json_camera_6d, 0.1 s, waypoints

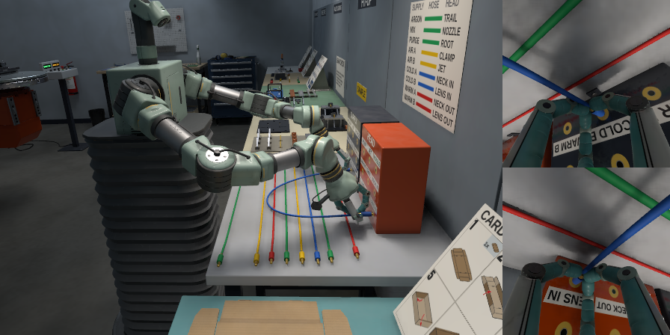R 310 136 1082, 57 76 33, 12 -47 88, 4, tips 0 -15 133, 2 3 132, -7 7 132. L 329 18 1396, 51 84 19, 17 -31 94, 3, tips 0 14 133, 1 -3 132, -9 -6 132. Camera 553, -5 -94 -35
{"right": {"position": [0.310, 0.136, 1.082], "rotation": [-0.816, 0.458, 0.354, 0.119, -0.466, 0.877], "gripper": 0.004, "thumb": [0.000, -0.015, 0.133], "index": [0.002, 0.003, 0.132], "middle": [-0.007, 0.007, 0.132]}, "left": {"position": [0.329, 0.018, 1.396], "rotation": [-0.844, 0.445, 0.299, 0.167, -0.310, 0.936], "gripper": 0.003, "thumb": [0.000, 0.014, 0.133], "index": [0.001, -0.003, 0.132], "middle": [-0.009, -0.006, 0.132]}}

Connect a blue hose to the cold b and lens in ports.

{"right": {"position": [0.325, 0.132, 1.079], "rotation": [-0.800, 0.478, 0.364, 0.116, -0.472, 0.874], "gripper": 0.010, "thumb": [0.000, 0.004, 0.118], "index": [-0.019, -0.011, 0.109], "middle": [0.013, -0.007, 0.111]}, "left": {"position": [0.347, 0.015, 1.395], "rotation": [-0.831, 0.465, 0.305, 0.167, -0.314, 0.935], "gripper": 0.010, "thumb": [0.000, -0.005, 0.119], "index": [-0.020, 0.011, 0.109], "middle": [0.011, 0.007, 0.112]}}
